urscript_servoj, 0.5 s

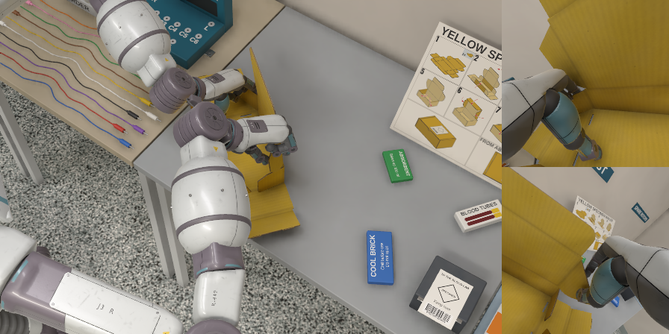R joints 96 46 -75 125 29 -89 78, 711 -115 182, 23 -4 -97, 97 -10 23, 15, tips 22 33 153, 23 82 155, 8 54 93. L joints 105 44 -106 117 19 -82 120, 730 136 38, 31 -7 -95, -85 -46 -25, 78, tips 20 10 151, 22 -122 155, 8 -54 93. Torso joints 451. Base. Camera 326 -899 1483, 21 50 -84, 92 -39 0
servoj([1.6702, 0.8067, -1.3131, 2.1731, 0.5002, -1.5524, 1.3637]) # right
rq_move(223) # right
set_thumb([0.022, 0.033, 0.153]) # right
set_index([0.023, 0.082, 0.155]) # right
set_middle([0.008, 0.054, 0.093]) # right
servoj([1.8344, 0.7638, -1.8509, 2.0419, 0.3263, -1.4363, 2.0957]) # left
rq_move(88) # left
set_thumb([0.020, 0.010, 0.151]) # left
set_index([0.022, -0.122, 0.155]) # left
set_middle([0.008, -0.054, 0.093]) # left
set_torso([0.451])
set_base([0.000, 0.000, 0.0000])

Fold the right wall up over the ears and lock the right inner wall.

servoj([1.7070, 0.9048, -1.3224, 2.1198, 0.6614, -1.2026, 1.0122]) # right
rq_move(227) # right
set_thumb([0.021, 0.031, 0.153]) # right
set_index([0.024, 0.073, 0.155]) # right
set_middle([0.008, 0.054, 0.094]) # right
servoj([1.8138, 0.7450, -1.8699, 2.0255, 0.2650, -1.4580, 2.1240]) # left
rq_move(97) # left
set_thumb([0.026, 0.009, 0.152]) # left
set_index([0.022, -0.115, 0.156]) # left
set_middle([0.008, -0.055, 0.094]) # left
set_torso([0.450])
set_base([0.000, 0.000, -0.0003])
